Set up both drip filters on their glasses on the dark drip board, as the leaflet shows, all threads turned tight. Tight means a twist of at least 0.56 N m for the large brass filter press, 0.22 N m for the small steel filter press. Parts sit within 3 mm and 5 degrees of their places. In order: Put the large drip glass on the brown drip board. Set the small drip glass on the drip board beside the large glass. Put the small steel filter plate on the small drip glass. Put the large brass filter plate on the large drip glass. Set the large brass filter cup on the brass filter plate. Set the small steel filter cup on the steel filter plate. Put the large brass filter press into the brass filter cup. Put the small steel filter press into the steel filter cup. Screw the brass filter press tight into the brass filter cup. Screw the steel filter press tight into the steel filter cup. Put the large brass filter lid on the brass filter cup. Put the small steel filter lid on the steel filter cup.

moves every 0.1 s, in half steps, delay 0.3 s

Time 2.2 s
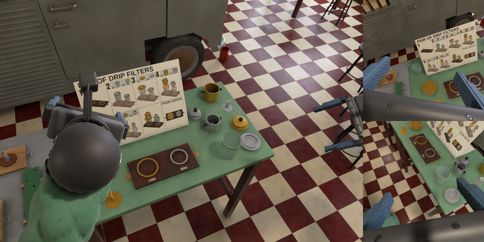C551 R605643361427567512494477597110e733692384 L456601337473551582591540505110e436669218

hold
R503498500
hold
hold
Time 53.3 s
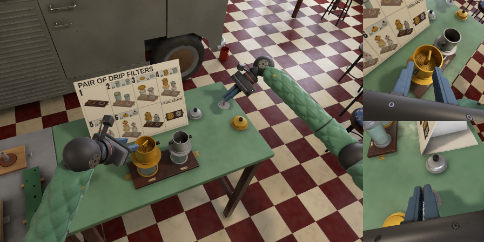C551 R556710449430564467457500590005e671700369 L465677365541567562583501445033e408704227

R442460421500500497500 L450494460504490498500
R440460420 L469496475
R439458418501502499500 L487498488501498499500
R440460420 L498498496
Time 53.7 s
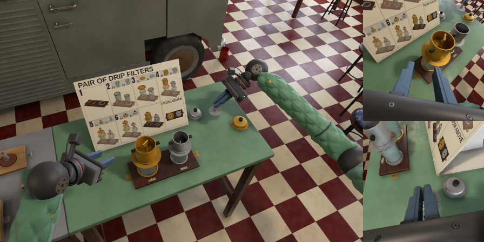C551 R542701432431565468458500591005e670702368 L448676352537563569588500452033e411706208

R439458418
R439458418501500499500
R440458420
R440458420500502497500e447498509
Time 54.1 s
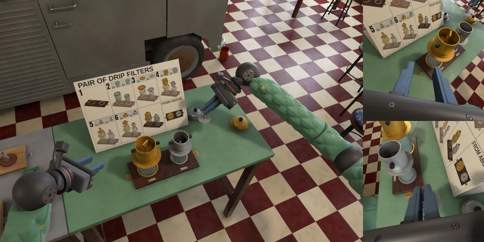C551 R528693415432567470459500591005e666702369 L444676349536561570589500454033e413709204

R442460421
R448470426501500499500
R468492452
R486512477
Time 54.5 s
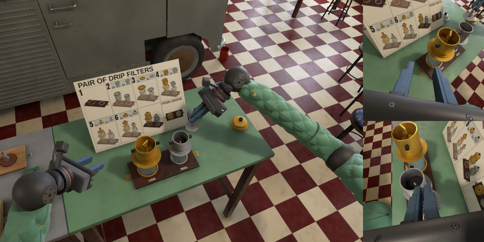C551 R515685398433568471460500592005e658701371 L444676349536561570589500454033e413709204

R498514493
R503504497
hold
hold
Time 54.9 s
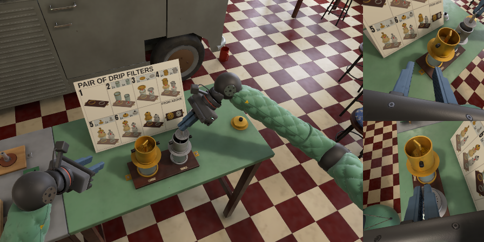C551 R506683387433569471460500592005e652702371 L444676349536561570589500454033e413709204

R501500499500502500500
R501504499
R503508500500502497500
R501506501
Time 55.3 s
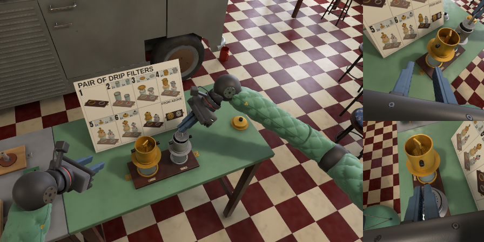C551 R506684387433568471460500592005e652702371 L444676349536561570589500454033e413709204

R500504500
R500502497
R498500496
R498500496
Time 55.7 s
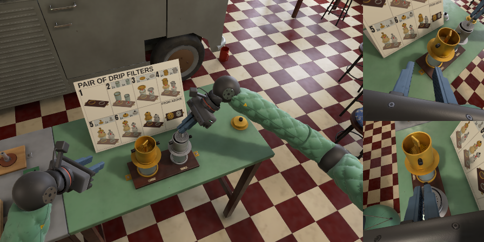C551 R506686387434569472461500592005e652702371 L444676349536561570589500454033e413709204

R500502497499500504500
R506504500496500510500
R507508501495500512500
R507514501496500510500
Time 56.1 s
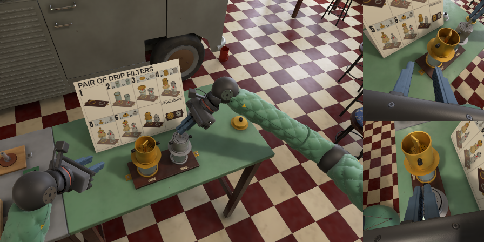C551 R505687387434569472461500592005e651703371 L444676349536561570589500454033e413709204

R506522500497500506500
R504524498
R503520497
R503514497
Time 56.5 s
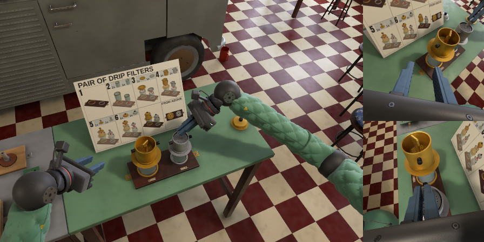C551 R506690387429564470461500592005e653708367 L444676349536561570589500454033e413709204

R501508499
R501504499500500500528
hold
hold
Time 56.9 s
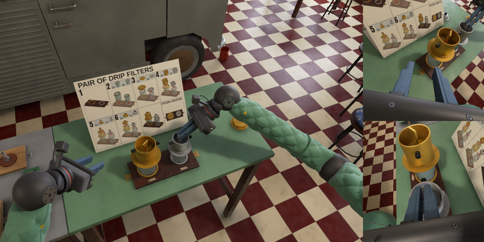C551 R506695387429563470461501592005e655710365 L444676349536561570589500454033e413709204

hold
R504498498
hold
hold
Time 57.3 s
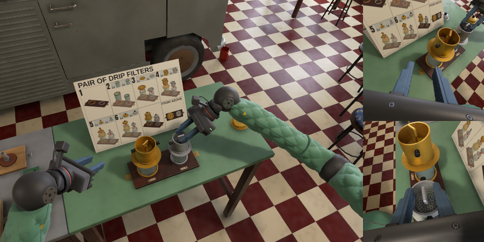C551 R506696387429563470461501592033e655711365 L444676349536561570589500454033e413709204

R501496499
hold
L504498498500500500506
R507486501 L512504505503500500500
R514470502 L525514514508502497522
R516452503503496497500 L545532527515506492500
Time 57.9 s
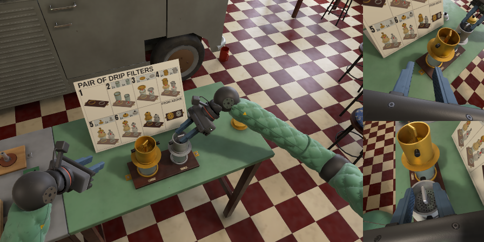C551 R506696387429563470461501592033e655711365 L444676349536561570589500454033e413709204

R510442501508492491500e479458529 L563548538522506487517
R491456492515488484500e458448535 L573556544525508484500
R471480482519484479500 L576560547527508484516
R461492478520484475500 L572558546526508486500
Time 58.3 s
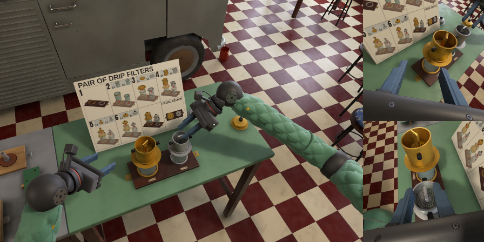C551 R508689388430565469460500591033e655708367 L450681353540554574588500452065e417714205

R461494481520484475500 L566554540523506486506
R464492481520482475500 L551538530518504489500
R464494481520482475500 L536522516511504494500
R462492479520484478500 L519508506507502498500
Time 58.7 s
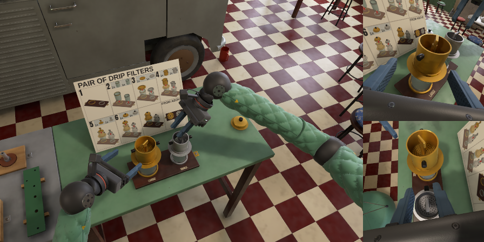C551 R501685385445579472449496586033e645696375 L466695364550535580585500447095e434733208

R462492479521484476500
R465492482520484475500
R462490482520482475500
R462490482520482475500 L501496499
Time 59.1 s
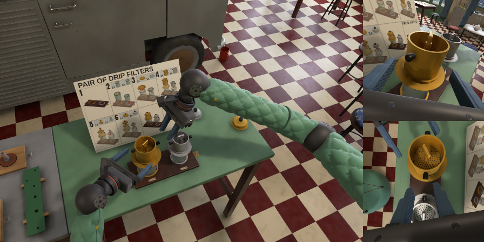C551 R493684381464591478438494578033e631682380 L472699367553526581584501445094e443741210

R462490482520482478500e424426504
R464490484519484479500e429412504
R467488483519486479500e435404501
R477490487513490485500e449426497
